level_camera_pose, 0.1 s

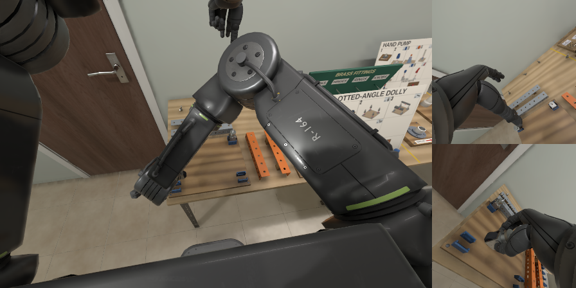R -129 512 246, 16 98 10, -16 -7 99, 22, tips 12 22 104, 19 56 105, 5 57 105, -8 36 47, -18 35 43. L 32 181 442, 0 100 0, 15 0 -99, 81, tips 13 11 103, 20 -89 104, 5 -90 105, -9 -33 55, -18 -33 50. Base. Head -9 54. Camera 643, 0 81 58, 100 0 0
R468628311516598510484493599022t500500500i500500500m500500500r500500500l500500500 L508545360500600500515500401081t500500500i500500500m500500500r500500500l500500500 B500500500 E500500

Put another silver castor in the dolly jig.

R461634309516598510484493598007t501516496i500491498m500494498r500499500 Ll501500500
